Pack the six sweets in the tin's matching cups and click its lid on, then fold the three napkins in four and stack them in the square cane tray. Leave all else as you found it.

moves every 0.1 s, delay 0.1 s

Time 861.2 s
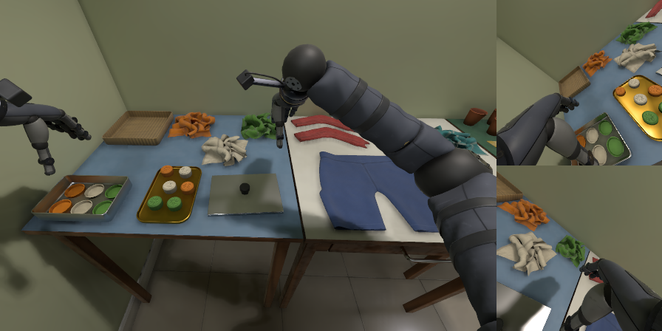C543 R520576368500600500501500600096t515488623i521606624m504606625r487607622l472604602e586561310 L400569338500600500499500400096t515512623i521394624m504394625r488393622l472396602e369575264 E500543

hold
R500498500 L500498500
R500493500e500494500 L500493500e500494500
R500487500e500487500 L500487500e500487499
R500482499e501481500 L501482499e500481499
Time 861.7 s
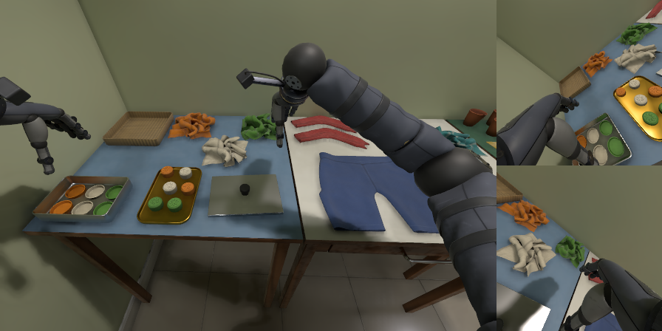C543 R520576368500600500501500600096t515488623i521606624m504606625r487607622l472604602e586561310 L400569338500600500499500400096t515512623i521394624m504394625r488393622l472396602e369575264 E500543

R500477499e500478500 L501477499e500479501
R501474500e499477501 L500474500e500477503
R500478500e500480500 L500478501e500480502
R500481500e500482500 L500481500e500482500
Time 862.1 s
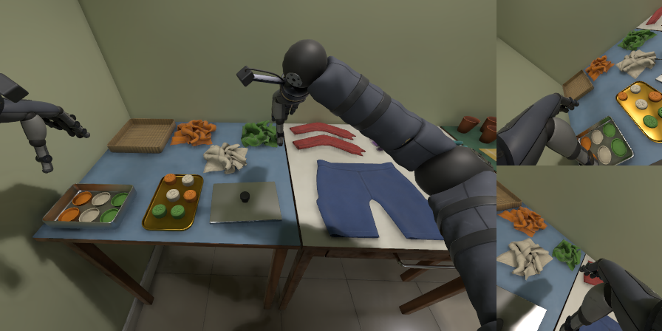C543 R520574368500600500502500600096t515488623i521606624m504606625r487607622l472604602e586560310 L400567338500600500499500400096t515512623i521394624m504394625r488393622l472396602e369574265 E500543

R500481500e500481500 L500481500e500481500
R500482500e500481500 L500481499e500481499
R500480500e500480500 L500479499e500480500
R500481500e500481500 L500481500e500480500
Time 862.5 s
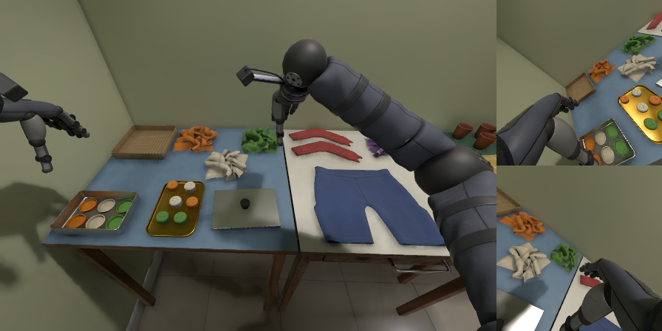C543 R520575368500600500502500600096t515488623i521606624m504606625r487607622l472604602e586560310 L400567338500600500499500400096t515512623i521394624m504394625r488393622l472396602e369574265 E500543

R500481500e500481500 L500482500e500481500
R500481500e500481500 L500481500e500482500
R500481499e500481500 L500481500e500481500
R500482499e500482500 L501482500e500481500
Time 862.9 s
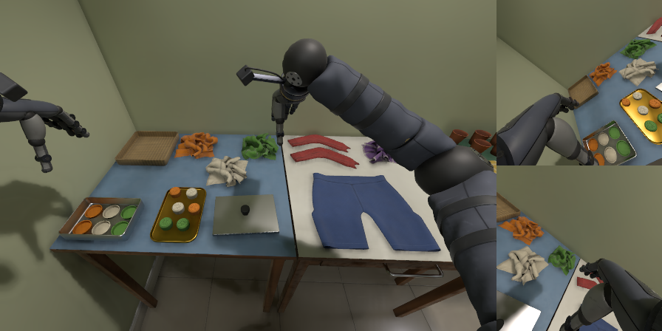C543 R520574368500600500501500600096t515488623i521606624m504606625r487607622l472604602e586560310 L400567338500600500499500400096t515512623i521394624m504394625r488393622l472396602e369574265 E500543

R501482500e500482500 L501481500e500482500
R501482500e500482500 L500481500e500481500
R500484500e501483500 L500484500e500483498
R500488500e501485499 L500489500e500485496
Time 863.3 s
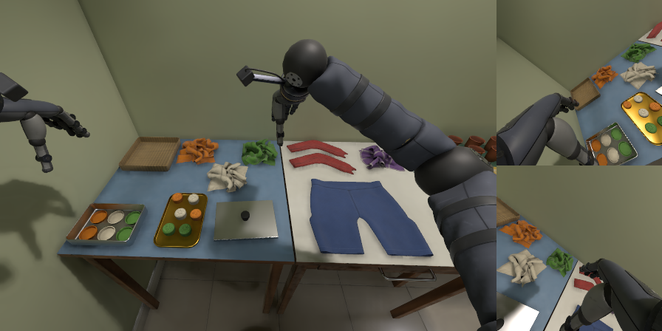C543 R520575368500600500501500600096t515488623i521606624m504606625r487607622l472604602e586560310 L400568338500600500499500400096t515512623i521394624m504394625r488393622l472396602e369575265 E500543

R500494500 L500494500
hold
L500500500
hold
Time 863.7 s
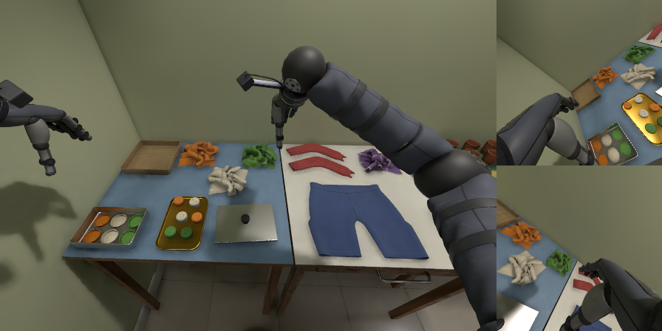C543 R520577368500600500502500600096t515488623i521606624m504606625r487607622l472604602e586561310 L400570338500600500499500400096t515512623i521394624m504394625r488393622l472396602e369576264 E500543

hold
hold
Li499500500m500504500
Li498500500m500524497r500516501l500505502
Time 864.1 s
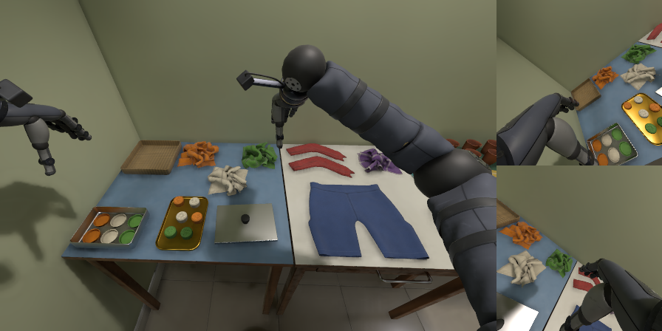C543 R520577368500600500502500600096t515488623i521606624m504606625r487607622l472604602e586561310 L400569338500600500499500400096t515512623i521394624m504394625r488393622l472396602e369576264 E500543

Li496500500m501551480r500544493l502529507
Li495500500m502555456r502563465l506558492
Lm502535456r503549448l507559464
Lm501513472r502521456l505534455
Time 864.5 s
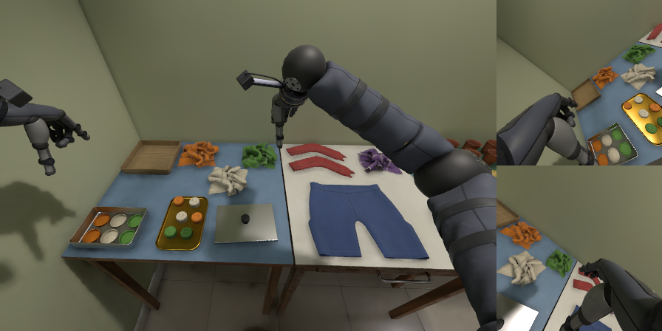C543 R520577368500600500502500600096t515488623i521606624m504606625r487607622l472604602e586561310 L400569338500600500499500400073t515512623i516395624m506454587r489457591l477453596e369576264 E500543

Lr501504480l501508467
Lm500501495l500500488
Lt500498501i500502501r500500495l500500494
L502502500t500490501i500511501m500500497
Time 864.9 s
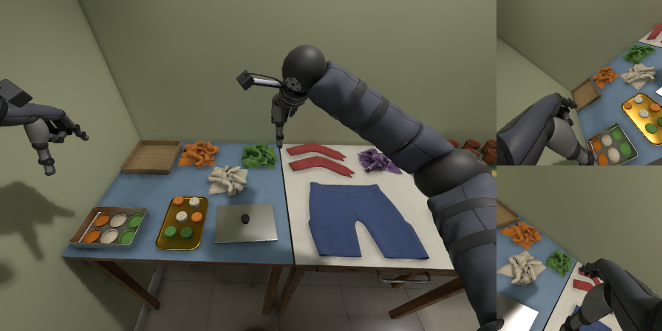C543 R520577368500600500501500600096t515488623i521606624m504606625r487607622l472604602e586561310 L400569338500600500499500400070t515511623i515398625m506456575r490460568l478461561e369575264 E500543

L504506501500499500500t500488501i500512501e497497495
L508513502t500487501i500512500r500500499e495495491
L512519503500498500500i500510500e498501494
L516525504500497500500i500510500
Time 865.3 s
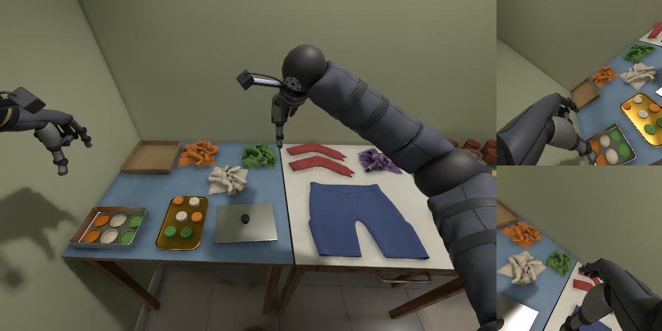C543 R520576368500600500502500600096t515488623i521606624m504606625r487607622l472604602e586561310 L403575339500600500501500400048t515497626i515412626m506456574r490460566l478461560e368575262 E500543

L518529505500497500500t500497498i500504500
L519530505500497500500t500492499i500503500
L519531505500496500500t500499500i500503500
L519530505500496500500t500489500i501515498m500500498r500500498l501500498
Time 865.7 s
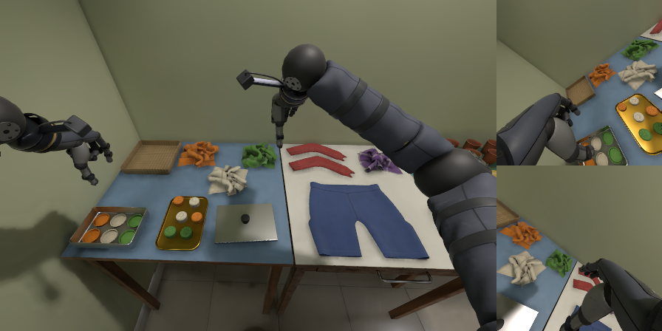C543 R520576368500600500502500600096t515488623i521606624m504606625r487607622l472604602e586561310 L411588341500600500506500400040t515492624i515418626m506456574r490460566l478461560e370581263 E500543

L519530505500497500500t500496500i500501500m500501500r500500501l501500500
L519530505500497500500t500489499i500507499m500500499r500500499l501500499
L519530505501496500500t500501500i499492501m500500501r500500501l500500501
L519530505501496500500t500502500
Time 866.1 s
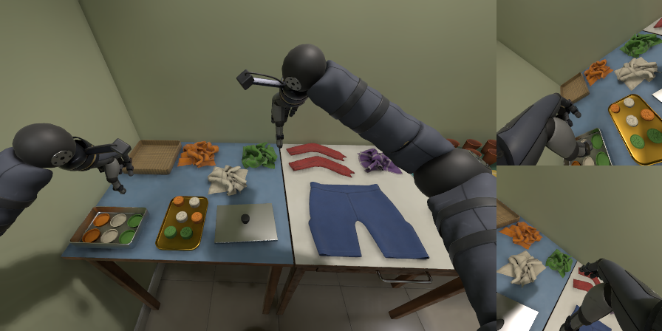C543 R520576368500600500502500600096t515488623i521606624m504606625r487607622l472604602e586561310 L420602344500600500511500401028t515484624i516425625m506456573r490460565l479461559e375589265 E500543

L519531505500497500500
L519530505500497500500
L519530505500497500500
L519530505500496500500
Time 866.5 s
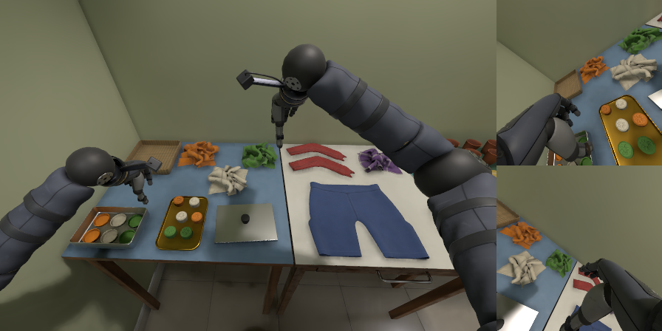C543 R520576368500600500502500600096t515488623i521606624m504606625r487607622l472604602e586561310 L428615346500600500516500401035t515488624i515419626m506456574r490460566l479461560e381597267 E500543

L519530505500496500500
L519530505500497500500
L519530505500497500500
L516526504500497500500
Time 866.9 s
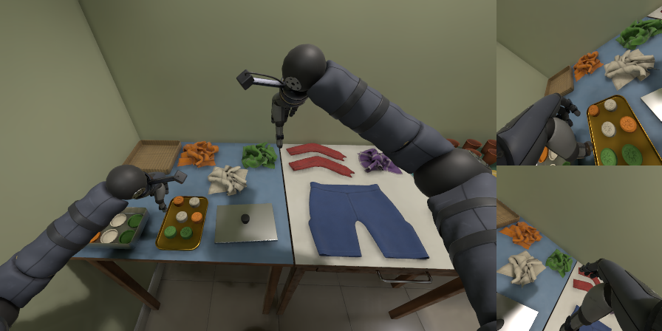C543 R520576368500600500502500600096t515488623i521606624m504606625r487607622l472604602e586561310 L437629348500600499522499402035t515488624i515419626m506456574r490460566l479461560e388605269 E500543

L513521503501498500500
L509514502501498500500
L505509501
L502504501
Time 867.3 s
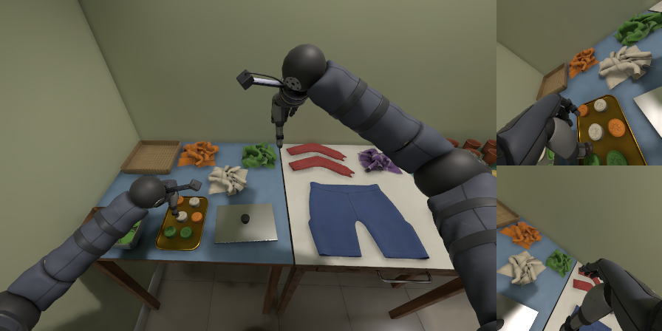C543 R520576368500600500502500600096t515488623i521606624m504606625r487607622l472604602e586561310 L441636349500600500524500403035t515488624i515419626m506456574r490460566l479461560e392609269 E500543

hold
hold
L500501500
L500504500
L500508500500501500500
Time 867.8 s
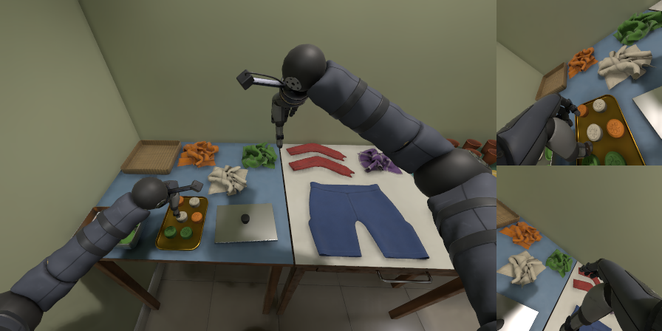C543 R520576368500600500502500600096t515488623i521606624m504606625r487607622l472604602e586561310 L441637350500600500524500403035t515488624i515419626m506456574r490460566l479461560e393609269 E500543

L500512500
L500515500500501500500
L500517500500502500500
L500518500500502500500
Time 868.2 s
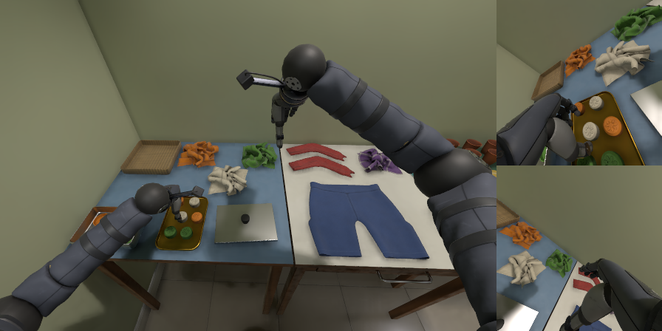C543 R520576368500600500502500600096t515488623i521606624m504606625r487607622l472604602e586561310 L441644350500600500522500402035t515488624i515419626m506456574r490460566l479461560e393611267 E500543

L500517500500502500500
L500515499
L500511500500501500500
L501507500
